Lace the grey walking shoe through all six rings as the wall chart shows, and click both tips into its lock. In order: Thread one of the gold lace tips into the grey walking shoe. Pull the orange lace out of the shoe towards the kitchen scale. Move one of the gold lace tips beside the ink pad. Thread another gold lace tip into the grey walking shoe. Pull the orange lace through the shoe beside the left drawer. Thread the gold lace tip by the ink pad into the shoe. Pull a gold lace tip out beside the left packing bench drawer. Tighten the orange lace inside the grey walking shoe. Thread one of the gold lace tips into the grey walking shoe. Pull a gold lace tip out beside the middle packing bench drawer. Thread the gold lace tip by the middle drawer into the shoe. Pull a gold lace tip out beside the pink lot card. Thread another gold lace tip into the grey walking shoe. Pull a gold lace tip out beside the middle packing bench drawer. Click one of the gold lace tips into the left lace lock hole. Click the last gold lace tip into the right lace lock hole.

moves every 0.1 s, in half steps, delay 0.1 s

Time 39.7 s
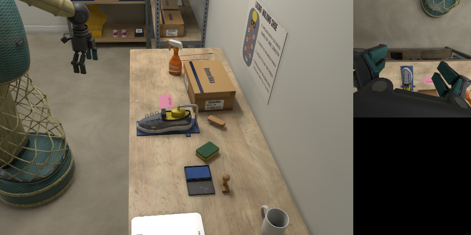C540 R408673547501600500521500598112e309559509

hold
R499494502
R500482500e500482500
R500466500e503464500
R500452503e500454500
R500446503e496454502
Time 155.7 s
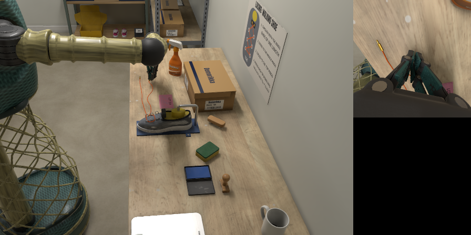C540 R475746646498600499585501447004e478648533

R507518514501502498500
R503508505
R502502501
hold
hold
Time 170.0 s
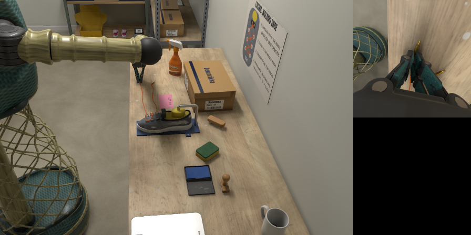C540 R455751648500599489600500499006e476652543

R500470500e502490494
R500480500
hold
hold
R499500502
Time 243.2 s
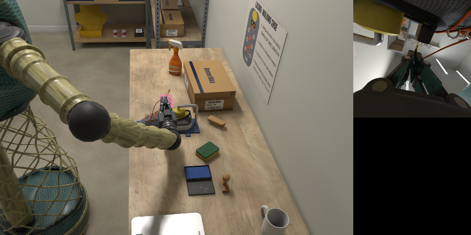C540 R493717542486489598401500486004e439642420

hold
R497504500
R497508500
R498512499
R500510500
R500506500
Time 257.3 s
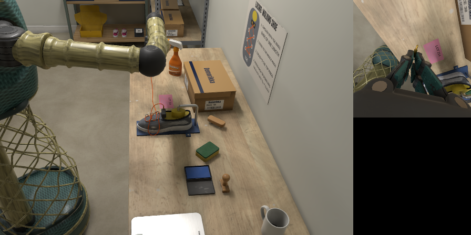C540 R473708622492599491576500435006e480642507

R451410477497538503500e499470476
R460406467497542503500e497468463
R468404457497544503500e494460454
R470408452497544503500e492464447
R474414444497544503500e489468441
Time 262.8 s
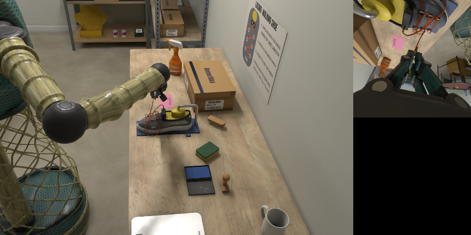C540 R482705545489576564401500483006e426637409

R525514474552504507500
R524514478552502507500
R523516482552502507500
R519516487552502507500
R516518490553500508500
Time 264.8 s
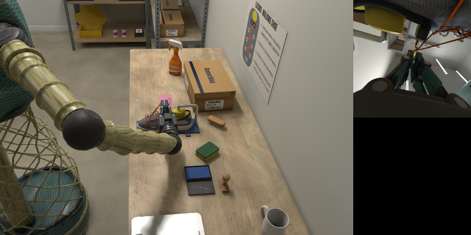C540 R493717535486489598401500486006e434644416

hold
hold
hold
R499504502
R497508503
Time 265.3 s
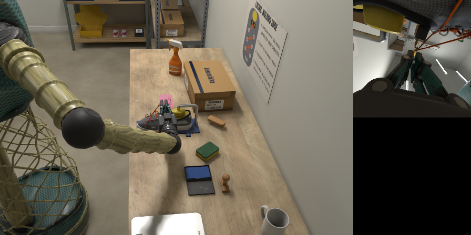C540 R493717536486489598401500486006e435644416

R499510504
R499510504
R499510504
R499508502
R500504500
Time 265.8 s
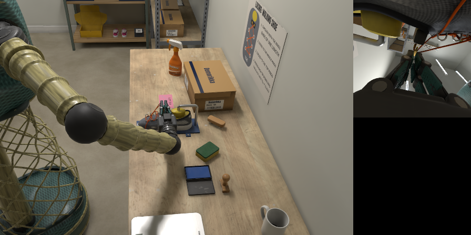C540 R493719537486489598401500486006e438643419

R500502500
hold
hold
hold
hold
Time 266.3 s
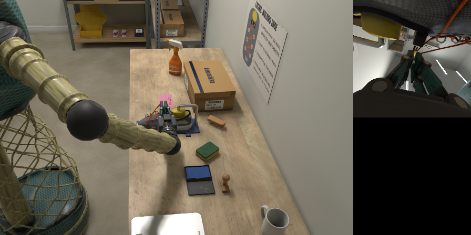C540 R493720537486489598401500486006e439643420

hold
R501500498
R503500497
hold
hold
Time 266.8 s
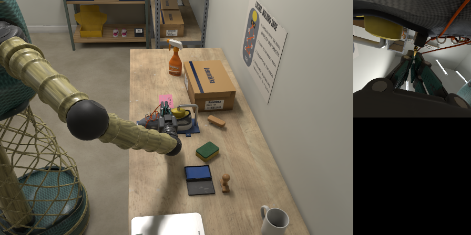C540 R493720536486489598401500486006e439643420

hold
R496500502
hold
R497504503
R496504505
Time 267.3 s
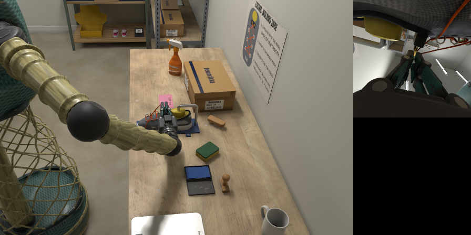C540 R493721536486489598401500486006e439643420

R496504505
hold
R497502500
hold
hold
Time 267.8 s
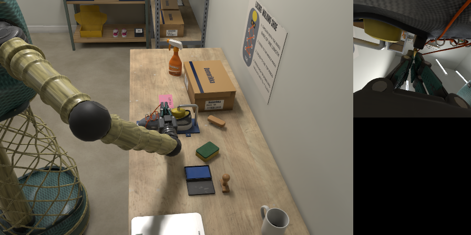C540 R493721537486489598401500486006e440642420

R497502497
R500502494
R499502492
R501502490
R499502489
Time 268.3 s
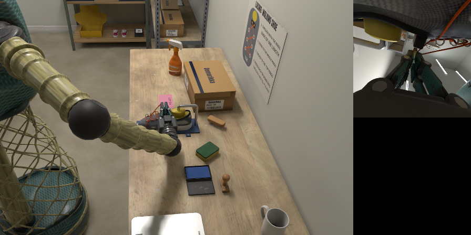C540 R493721536486489598401500486006e440642420

hold
R501504490
hold
hold
hold
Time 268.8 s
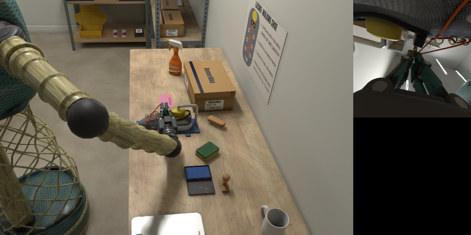C540 R493721535486488598401500486006e440642420

hold
R498506499
R498508499
R498512499
R497516497
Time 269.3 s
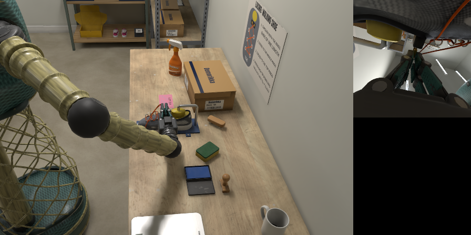C540 R493722535486488598401500486006e440642421

R497516497
R498514499
hold
hold
R497504500
R497502500
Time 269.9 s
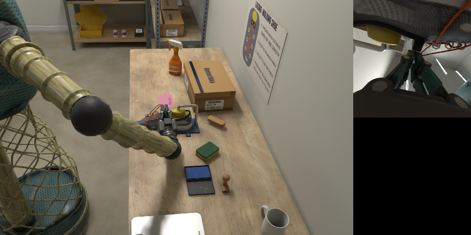C540 R493723535486488598401500486006e442642423

R497498500
R497496500499500502514
hold
hold
hold
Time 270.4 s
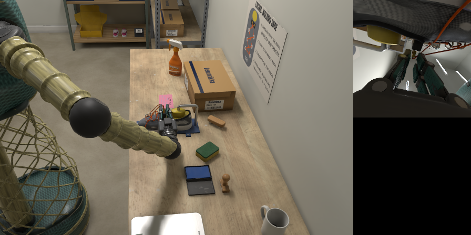C540 R493723534487489598401500486020e441642421

R499496502
R498492499
R498490496
R497488495
R497488495
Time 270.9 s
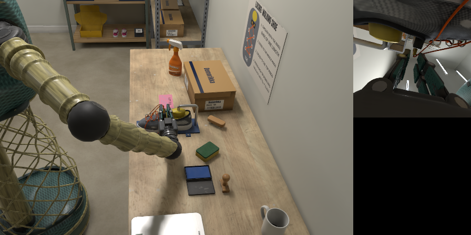C540 R494722533487488598401500486020e439643420

hold
hold
hold
hold
hold
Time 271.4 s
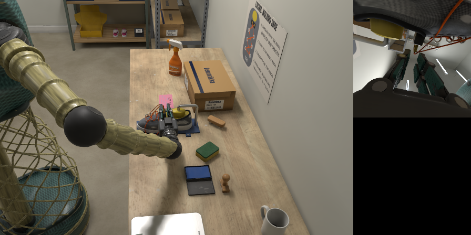C540 R494721532487489598401500486020e436644417

hold
hold
R496498505
hold
R496500502
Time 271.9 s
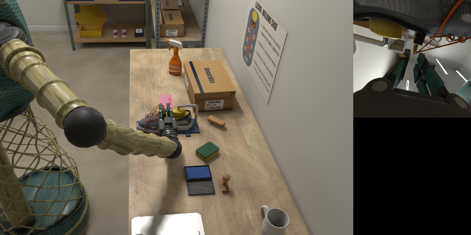C540 R493720533486489598401500486020e436644417

hold
hold
R501498490
R501492480498498499500
R502484470487498497500e463508469
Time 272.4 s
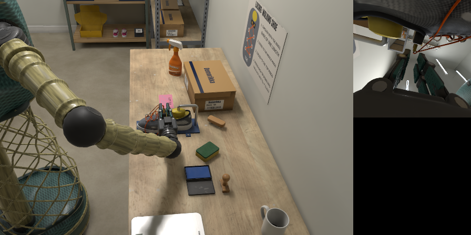C540 R493720532486489598401500486020e435644416

R501476464474500497500
R501472464460500495500
R502470470448500493500
R503470474442500491500
R504470477441498492500
